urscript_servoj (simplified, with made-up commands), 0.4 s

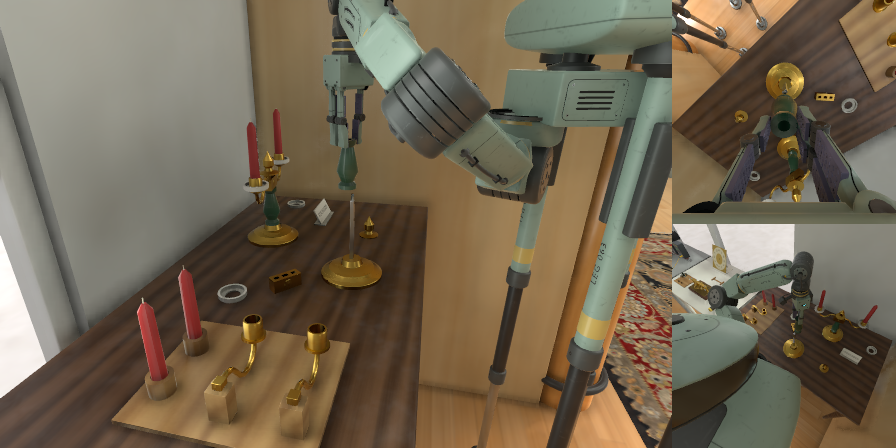R joints -52 110 50 117 -128 -112 -27, 535 -71 304, 0 -1 -100, 79 61 0, 32. Torso joints 612. Base. Camera 567 716 440, -1 -92 -38, -100 1 0
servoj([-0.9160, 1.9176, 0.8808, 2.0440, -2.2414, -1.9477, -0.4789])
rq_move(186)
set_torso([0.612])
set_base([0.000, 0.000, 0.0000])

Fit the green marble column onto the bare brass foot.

servoj([-0.9640, 1.9296, 0.8753, 2.0647, -2.2623, -1.9305, -0.4548])
rq_move(205)
set_torso([0.613])
set_base([0.000, 0.000, -0.0001])
